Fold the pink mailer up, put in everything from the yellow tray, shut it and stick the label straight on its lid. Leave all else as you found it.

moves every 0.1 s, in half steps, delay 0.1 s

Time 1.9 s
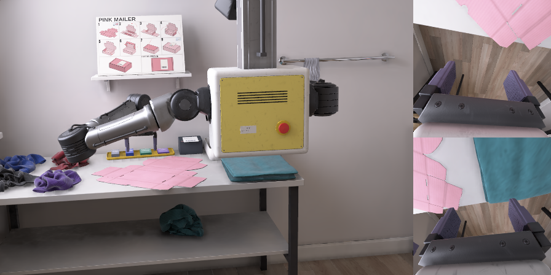C512 R520596745500600500599500511094e601557745 L436605697500600500599500511094e393582631

hold
L500510517500506500500e491470511
L499524542500514500500e482448528
L493534562500518500500e493486545
L492542576500522500500
L501552588501528499500e519556573
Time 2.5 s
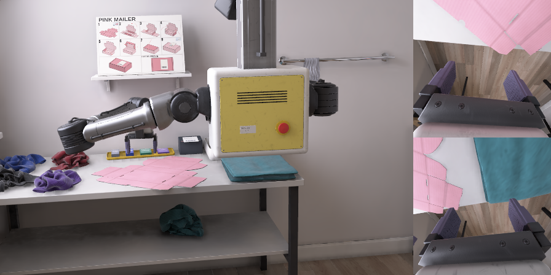C512 R520596745500600500599500511094e601557745 L434611708500600499600500499094e392581640

L499556595501532499500e521546574
L495556596501532501500e529552574
L495556596501530501500e536556573
L498556596500530500500
L496558595500530500500
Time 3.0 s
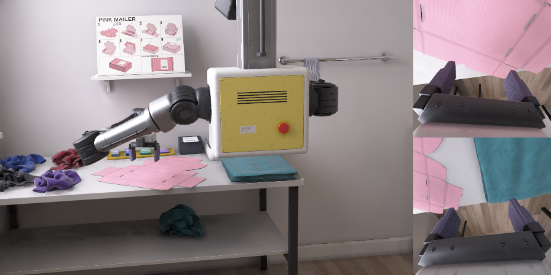C512 R520596745500600500599500511094e601557745 L434626733500600499596499471094e400594660

L495558593501530501500
L495568571503522500500
L498582541503514500500
L498576516
L500552503
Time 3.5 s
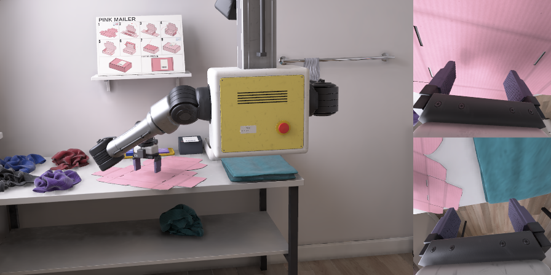C512 R520596745500600500599500511094e601557745 L433644749500600500589500455094e409602671

L500522500
L500508500500500500500
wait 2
L501510499
L500512497501500501500
L503512489501496501500
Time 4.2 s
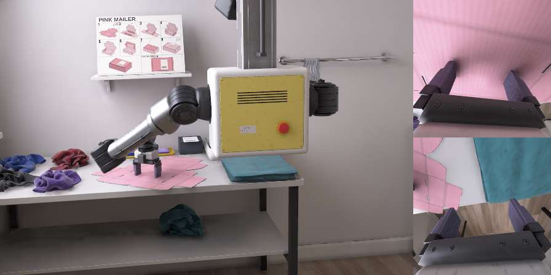C512 R520596745500600500599500511094e601557745 L433646749500600500589500455094e409603670

L505512479500492503500
L511512471499482501500
L516512468500474500500
L519512471501468501500
L520512478500462503500
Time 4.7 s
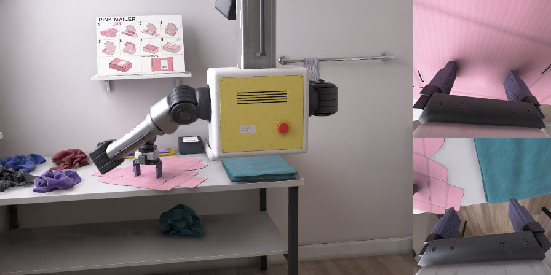C512 R520596745500600500599500511094e601557745 L434646745500600500595500468093e408604666

L523512486499460501500
L526512492500460500500
L524512496501460501500
R504502499500500500460 L521512499500460503500
R514512489500504500460 L518512502499460501500
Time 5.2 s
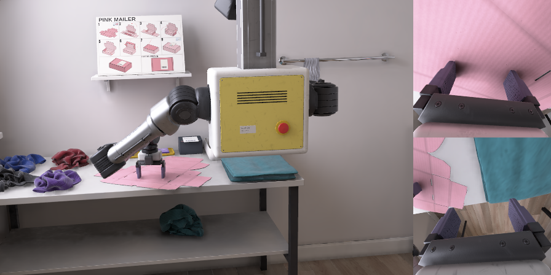C512 R520596745500600500599500511094e602557745 L438646742500600500600500502093e411608666

R526524478500510500460 L518512505499460501500
R532532473500512503500 L517512503499464501500
R532532473500510503460 L513510502499472501500
R532532473499510501460 L508502500499482501500
R532530473500512500460 L506488500499492501460
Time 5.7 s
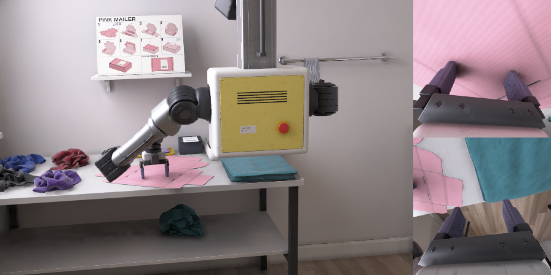C512 R526602739498600500600502503065e609563744 L441646744500600500596500529094e414611668

R530530474501512501460 L506464500500504500460e490482510
R528530474500512503460 L506442500500512500460e476462515
R528532474499512501460 L508444500500522500500e477460516
R529532472499510501467 L513456502500530497500e481462515
R530532471501510501500 L517464500500532494460e483464514
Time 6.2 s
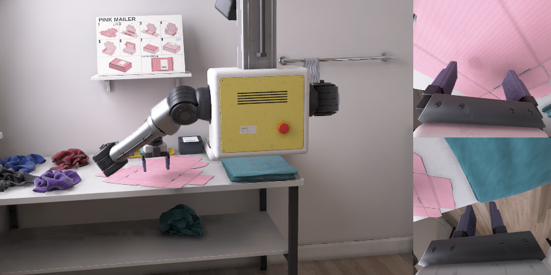C512 R534611732497600500600503492020e617568742 L443635744500600500598500519080e410603671

R529530472501512501500 L516464499500532494460e484468512
R528530474499512501500 L516462499499532496460e487470515
R529530475499510501500 L516462502499534496460e487466515
R530532474499510501500 L517464500502534496460e490470512
R528530474501510501500 L516466499502530496460e493472513
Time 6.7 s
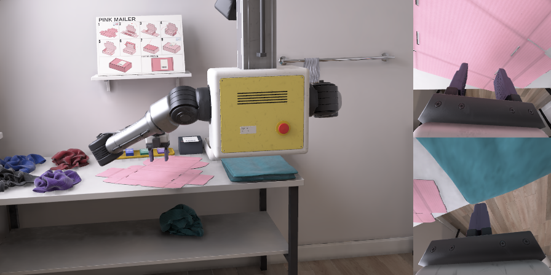C512 R542619725495600501598505482000e625574739 L448626744504600499599496489043e406595675

R516518482501508501500 L510478499500518497461e496480510
R506506494
hold
hold
hold
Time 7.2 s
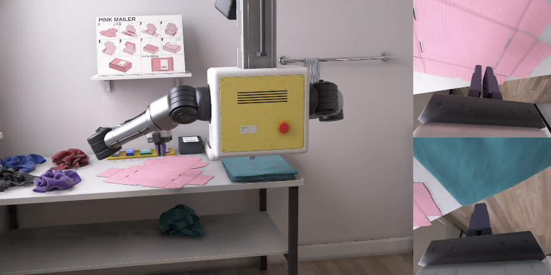C512 R545622722495600502597506477000e627576737 L449622744505600499597495478000e405592676

hold
B500500498
R500500500 B500500494
B500500489
B500500484
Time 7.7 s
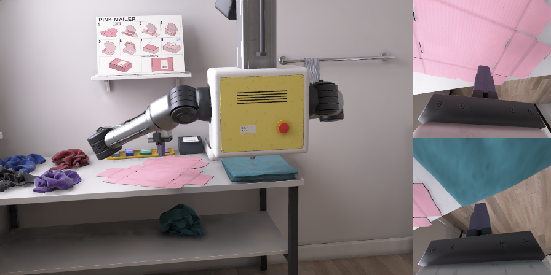C512 R546622722495600502597506476000e629576736 L450622745505600499597495477000e406592678

B501500480
B501500476
B501500471
B500500467
B500500463
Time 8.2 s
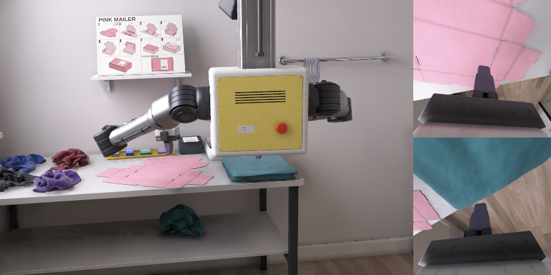C512 R553622722495600502595506468000e638576728 L460622753505600499595495469000e411592691

B501500459
B502500454
B502501450
B501501447
B502500443
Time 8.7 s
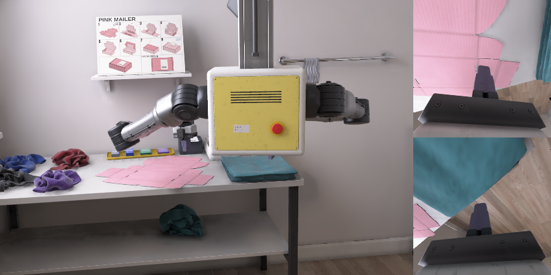C512 R567622720495600503588506453000e652576711 L481622765505600498589495454000e422592713

B502500440
B502501436
B502501433
B503501430
B503502427
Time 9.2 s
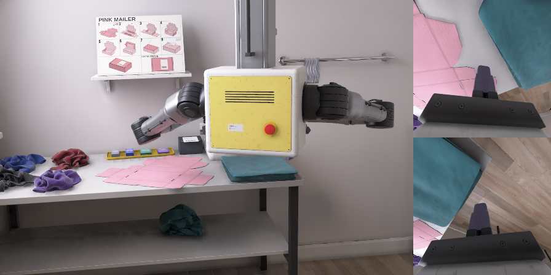C512 R585622712496600504575506434000e667576684 L511622777504600497576495435000e443592740

B503502425
B503502422
B504502420
B504503418
B503504416
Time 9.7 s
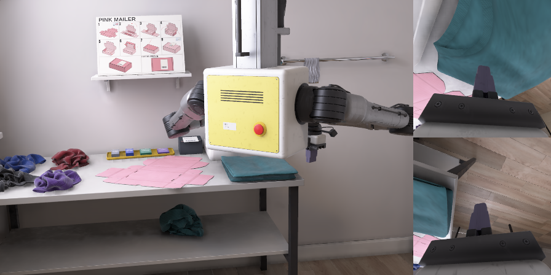C512 R605622699497600505554506416000e675576648 L552622781503600496554495416000e476592766

B503504414
B504504413
B503504412
B503504411
B503505410
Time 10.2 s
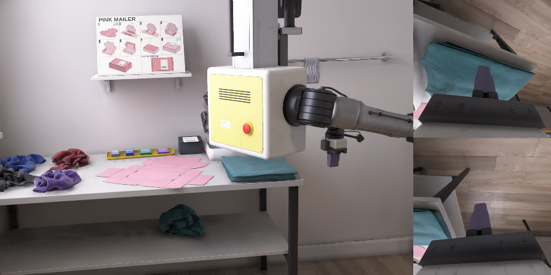C512 R620622679499600506525506403000e670576609 L596622774502600495525495403000e519592782

B502506409
B502506410
B502505409
B501505410
B501505410
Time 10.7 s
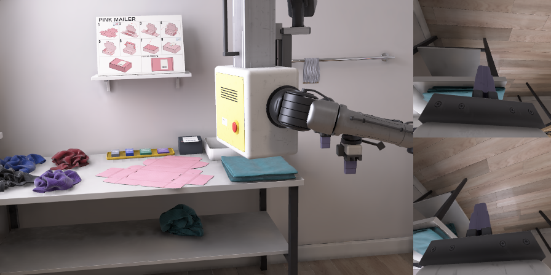C512 R627622654501600506492506401000e652576571 L635622752500600495492495400000e566592785

B501506411
B500506412
B499505413
B500505415
B500505415
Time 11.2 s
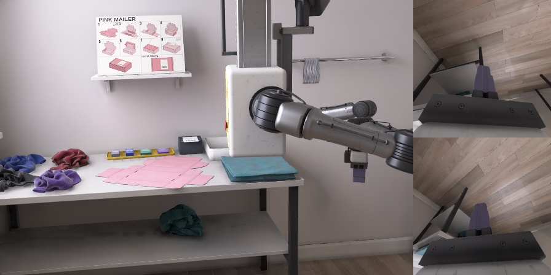C512 R625622629503600505460506408000e623576542 L664622719498600495461495408000e609592772

B499504417
B498504419
B498504422
B499504425
B499503428
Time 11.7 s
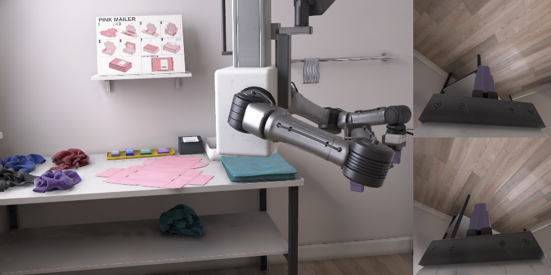C512 R616622607504600504435506424000e588576525 L679622681497600496436494423000e641592749

B498502430
B498502432
B499502436
B499502440
B499502443
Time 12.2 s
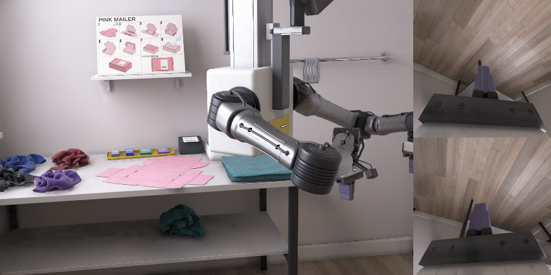C512 R603622591505600503419506442000e557576518 L682622647496600497419495442000e662592723

B499501446
B499501450
B499501454
B499501458
B499500463
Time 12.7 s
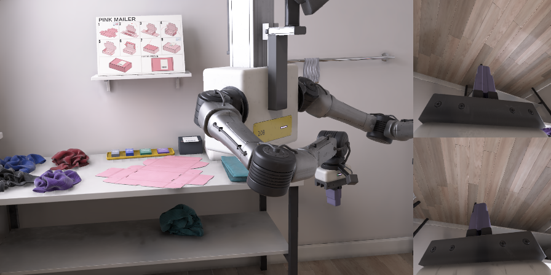C512 R591622581505600502409506458000e533576518 L679622622495600497410495458000e673592701

B499500467
B500500471
B500501475
B500500479
B499500484
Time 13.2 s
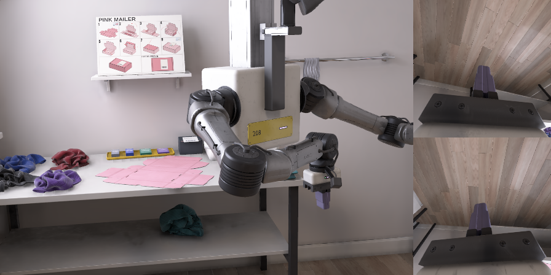C512 R583622576505600501405506468000e519576520 L675622607495600498405495468000e677592687

B500500489
B500500494
B500500497
B500500497
B500500494
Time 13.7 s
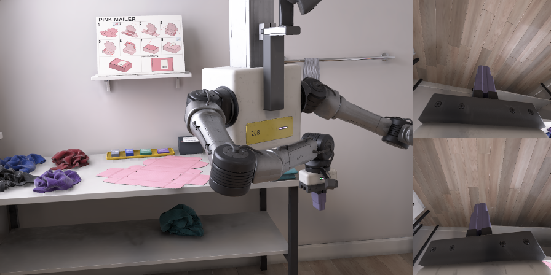C512 R580622575505600501404506471000e516576521 L674622603495600498405495471000e678592684

B500500490
B500500486
B500500482
B500500479
B500500475
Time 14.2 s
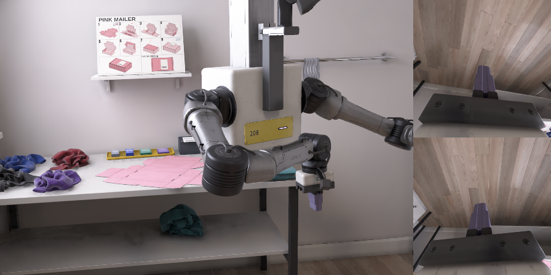C512 R576622573506600501403506476000e509576522 L671622597495600498403495475000e680592676

B500500471
B500500467
B500500464
B500500460
B500500457
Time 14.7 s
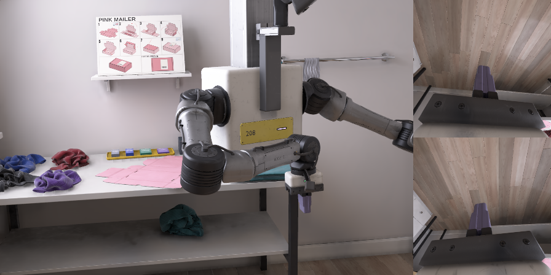C512 R567622569506600500401506487000e493576527 L664622582495600499401495487000e681592659

B500500453
B500500450
B500500446
B500500443
B500500441
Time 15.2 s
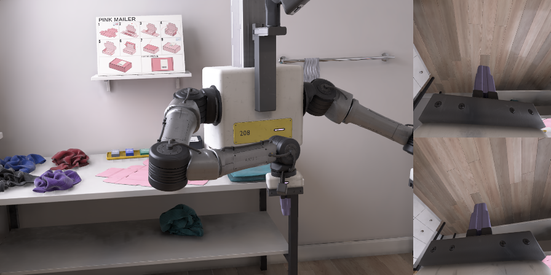C512 R551622566506600499400506506000e470576538 L649622560495600500400495505000e680592632

B500500438
B500500435
B500500432
B500500430
B500500427
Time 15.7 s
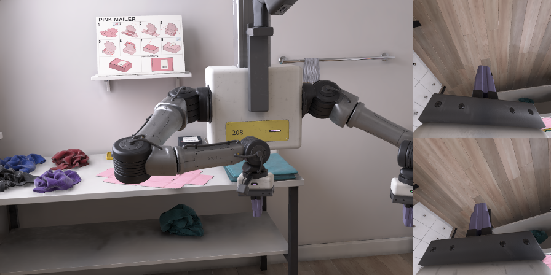C512 R531622565505600498404506529000e445576558 L624622537495600501404495528000e671592599

B500500425
B500500423
B500500421
B500500419
B500500417
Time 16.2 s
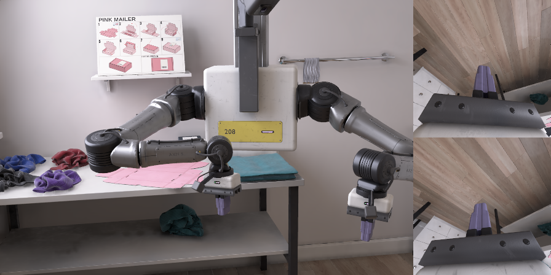C512 R507622571505600497416506554000e422576588 L589622518495600503416495554000e651592564

B500500416
B500500414
B500500413
B500500412
B500500411
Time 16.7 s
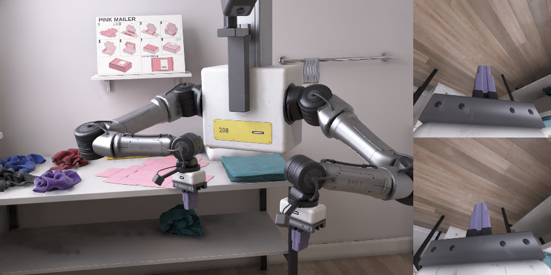C512 R483622585503600495437506577000e408576628 L545622509496600504436495577000e618592534

B500500410
B500500410
B500500409
B500500409
B500500409
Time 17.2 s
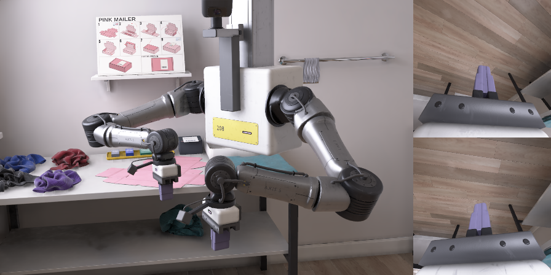C512 R464622607502600495466506594000e407576672 L498622515498600505465495593000e575592515

B500500409
B500500409
B500500410
B500500410
B500500411
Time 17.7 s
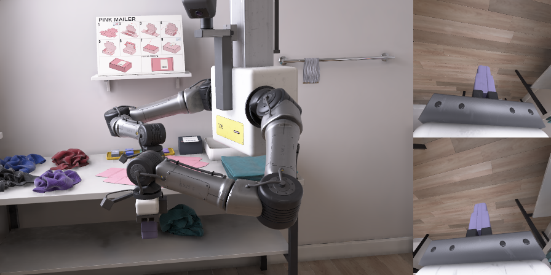C512 R454622634500600494498506600000e421576714 L456622536500600505498495600000e528592511

B500500412
B500500413
B500500414
B500500415
B500500416
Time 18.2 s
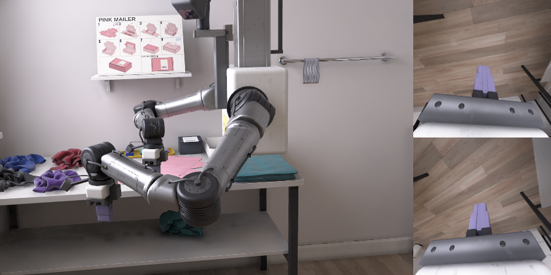C512 R452622662498600495530506595000e446576748 L423622569501600505529495596000e484592521

B500500418
B500500421
B500500422
B500500424
B500500427
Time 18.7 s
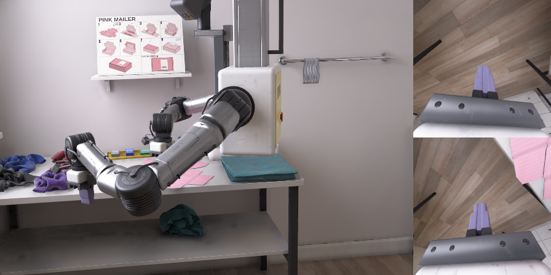C512 R459622687496600496556506582000e478576771 L404622606503600505556495583000e449592543

B500500429
B500500432
B500500434
B500500438
B500500440
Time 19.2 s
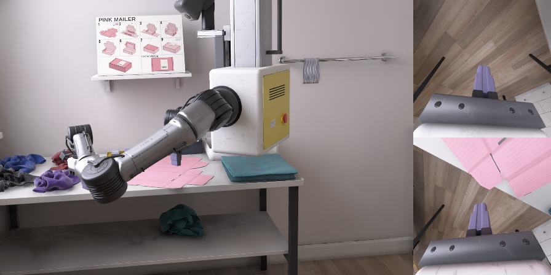C512 R470622706495600497575506566000e509576783 L397622641504600504575495566000e425592568

B500500443
B500500446
B500500450
B500500453
B500500456
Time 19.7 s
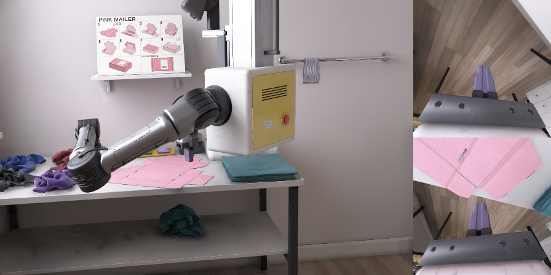C512 R482622719495600498587506550000e535576786 L398622670505600503586495550000e411592592

B500500459
B500500463
B500500466
B500500476
hold
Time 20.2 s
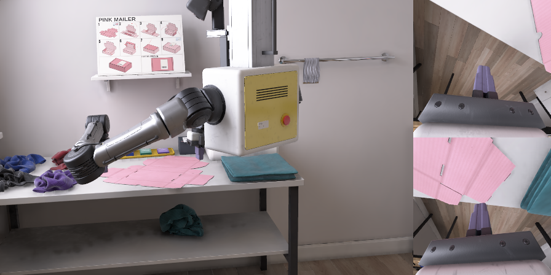C512 R492622726495600498593506537000e552576786 L401622689505600502592495538000e404592609

hold
hold
hold
hold
hold
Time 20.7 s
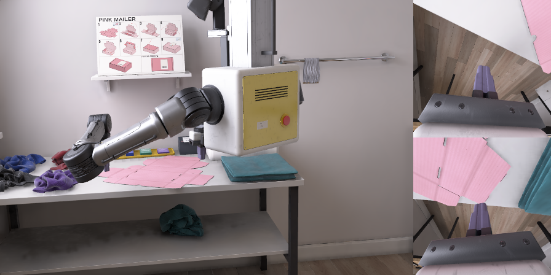C512 R493622726495600498593506536000e552576785 L402622690505600502593495537000e404592609

hold
hold
R488506487500516500500 L486506538500516500500
R477512473500532500500 L474512577500532500500
R468516467500538500500 L468514597500538500500
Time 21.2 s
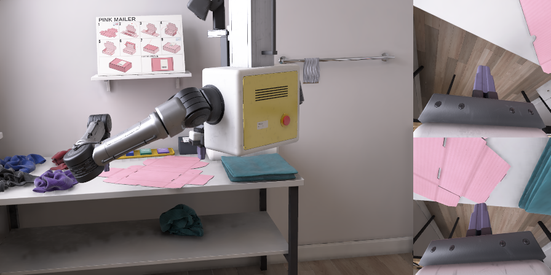C512 R491623724495600499595505529000e548578784 L400623695505600502595494530000e404593617

R468516467500538500500 L468514597500538500500
R470516465500538500500 L469516595500540500500
R471516464500538500500 L468516594501540501500
R470514465500538500500 L468516594501540501500
R470516465500538500500 L468516594500538503500
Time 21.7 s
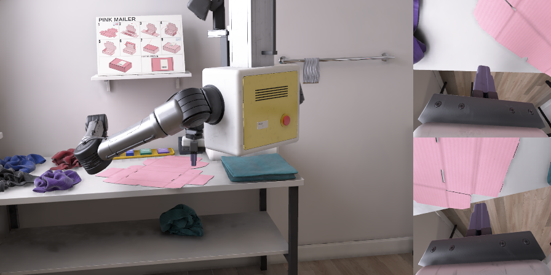C512 R483627715495600501600505495000e537585776 L392627720506600500600494495000e406592643

R470516465499538501500 L469516595500538503500
R473520468499534501500e467520471 L471518588501536501500
R481534480500524500500 L479534565501526501500
R489546488500514500500 L486546535501516501500
R499536493500506500500 L495536513
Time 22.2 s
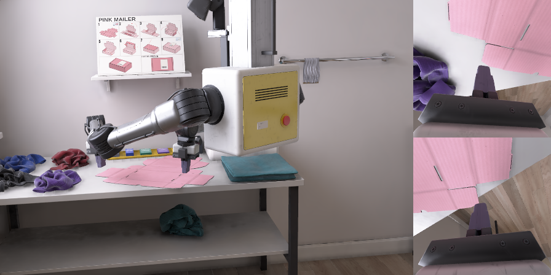C512 R476634708495600502594505467000e531592770 L385633741505600498594494467000e413587666

R502514496
L499502501
hold
hold
hold
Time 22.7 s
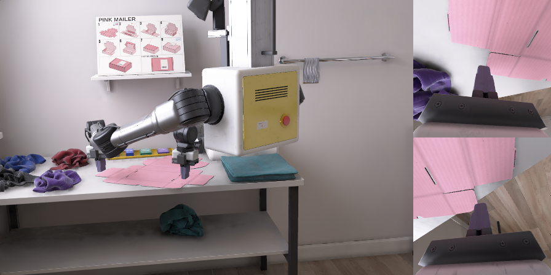C512 R476637708495600502594505465000e531593769 L384637741505600498594495465000e413588667

R500532500 L501532499
R499560501 L501560499
R500558500 L506558497
R499534501 L507534499
R490512504 L507512499
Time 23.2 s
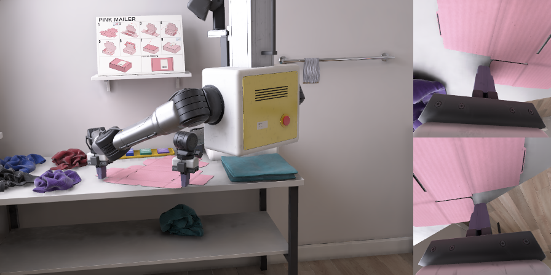C512 R476646707496600502594505466000e533598767 L385646741505600498594495465000e416591668

R486504505 L509506497
R486498502 L511500495
R493492498 L512494489499500499500
R500490494500496503500e496490504 L512492475499496499500
R506490494500492503500 L514494459499490499500
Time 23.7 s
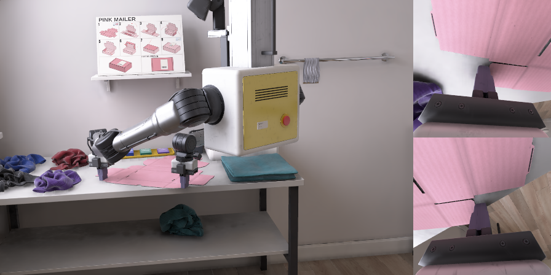C512 R476646707497600501594504466000e532597767 L386645740504600499594496466000e414593663

R516492499500486503500 L517498445499486496500e476516434
R524496505501480504500 L523500437499482496500e478516427
R528498515500476503500 L527504436499478496500e482520426
R529498522500476503500 L528504440500476497500
R527498532500476503500 L530504444500474497500
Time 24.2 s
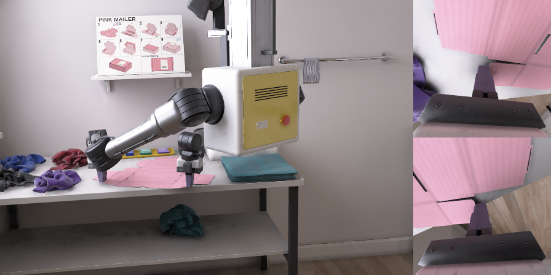C512 R482645708496600501598504482000e537595772 L389645726504600499598496482000e409597645

R525498537500474503500 L531502448499474496500
R523498542500474503500 L534502454499474496500
R520496544500474503500 L535500458500476497500
R519496546500474503500 L538502461500476497500
R516498549500474503500e537468528 L539502463499476496500
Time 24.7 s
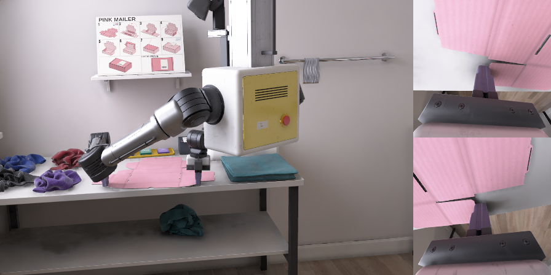C512 R490645718496600500600504505000e548590779 L395644713504600501600496505000e408601631

R513498548500474503500 L540502467499476496500
R510496548500476503500 L539502471500476497500
R507496543500478503500 L537502475500478497500
R503496535500482503500 L534500481500482497500
R497486525500486503500 L529488487500488497500
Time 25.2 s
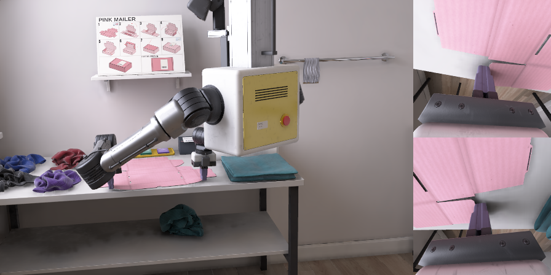C512 R495645730496600499596504526000e557584784 L403645705504600501596496527000e409603623

R493474515500492503500 L524476494500492497500
R486468505500496503500 L523470501
R482468498 L524472505
R480470494 L522476506
R483478494 L520484506
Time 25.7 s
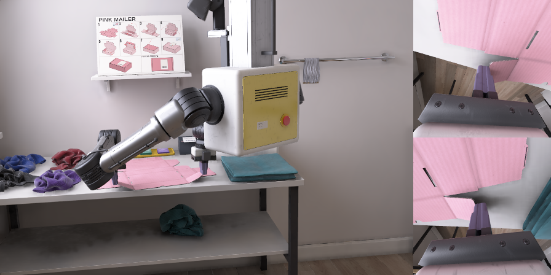C512 R493639733496600499595504531000e556579786 L407638704503600501595496532000e408602622

R503500500 L501504499
R522524506 L482526492
R525550506e527520499 L480550491
R517558503e518524496 L487558495
R504540502 L494542497
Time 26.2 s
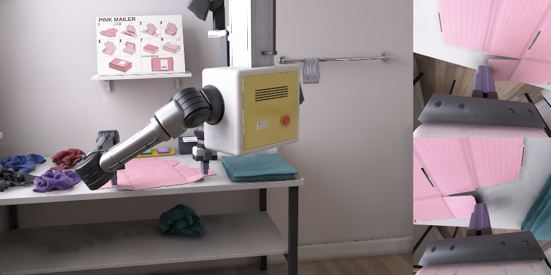C512 R496644733495600498595505531000e560582785 L405644703505600502595495531000e409604621

R501514501
R500506500
hold
R497506500
R494502500 L506502500
R487498498500498500500 L513498502
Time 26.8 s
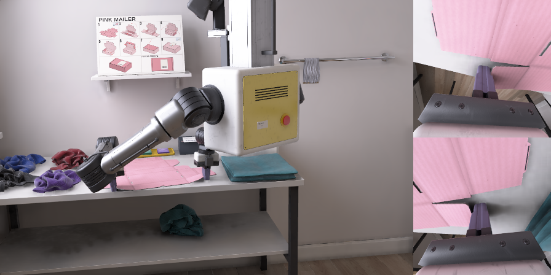C512 R496646733495600498595505531000e560583785 L404646703504600502595495531000e409604621

R484486498 L517484503
R486474497 L515468505
R482464495 L520460509
R476462492 L524462511
R472464491 L529466511
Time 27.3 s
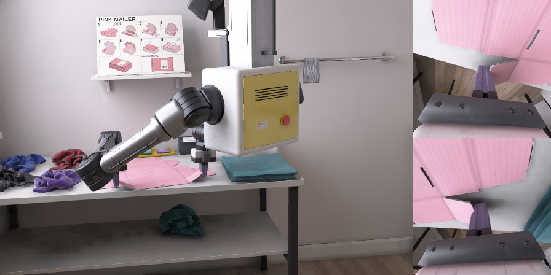C512 R493640733496600498595505532000e556580785 L408639704504600502595496532000e409603622

R468466489 L535468511
R464472488 L539472512
R459476486e458484490 L544478514499500499500e498498518
R456484486 L544486514e495490518
R456494486 L544494514e494488520
